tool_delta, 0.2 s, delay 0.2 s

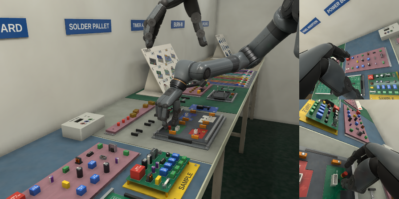R 70 362 861, 0 100 -5, -78 -3 -62, 15, tips 16 24 124, 25 68 125, 6 43 74, -13 40 66. L 59 39 567, 0 100 0, 100 0 -3, 96, tips 17 13 122, 29 -106 123, 6 -107 125, -18 -107 121. Base. Camera 401, 0 30 96, 100 1 0

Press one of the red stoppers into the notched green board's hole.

R496483483514496500501t500499500i500500500m500500499r500500500
